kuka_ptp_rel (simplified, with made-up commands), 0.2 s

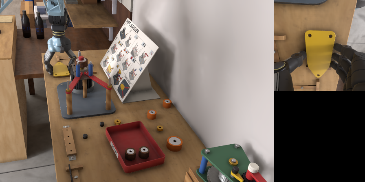R joints 1 53 25 90 -28 45 -104, 768 208 864, -2 1 -100, -77 64 2, 74, tips 0 -50 176, 30 48 178, 0 47 178, -30 46 178. Torso joints 537. Camera -220 -833 1572, 75 43 -51, 53 -84 7

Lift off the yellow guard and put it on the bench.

PTP_REL {A1 0.04, A2 -1.05, A3 0.20, A4 0.14, A5 0.15, A6 0.76, A7 0.05}
GRIP(87.7)
SET_thumb({thumb_x 0.0, thumb_y -7.2, thumb_z 0.0})
SET_index({index_x 0.0, index_y 6.1, index_z 0.0})
SET_middle({middle_x 0.0, middle_y 6.5, middle_z 0.0})
SET_ring({ring_x 0.0, ring_y 7.5, ring_z 0.0})
